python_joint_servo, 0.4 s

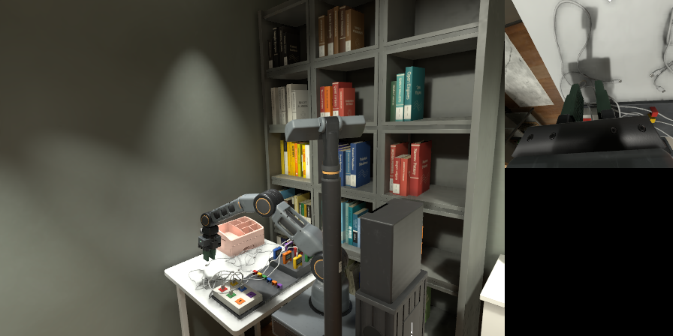R joints -15 44 72 7 60 14, 611 170 113, 5 12 -99, -3 -99 -12, 22. Torso joints 400. Base. Camera -495 832 762, 74 -65 -18, -67 -74 -6
arm.servo_j([-0.267, 0.768, 1.255, 0.114, 1.040, 0.243])
arm.gripper.move(0.022)
torso.move(0.400)
base.move(0.000, 0.000, 0.000)

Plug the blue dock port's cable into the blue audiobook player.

arm.servo_j([-0.259, 0.710, 1.395, 0.071, 1.038, -0.520])
